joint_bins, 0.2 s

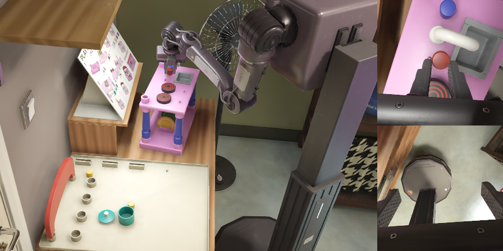R joints 121 44 -112 121 -79 18 164, 411 -170 1220, 0 0 -100, 0 -100 0, 110. L joints 11 -7 7 100 19 -97 -53, 538 237 1044, 25 -14 -96, -47 -89 1, 22. Torso joints 935. Base. Camera -754 1027 1995, 64 -45 -63, -53 -85 7

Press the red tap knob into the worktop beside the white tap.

128 128 128 128 128 128 128 255 135 127 134 120 125 129 122 29 128 128 128 128
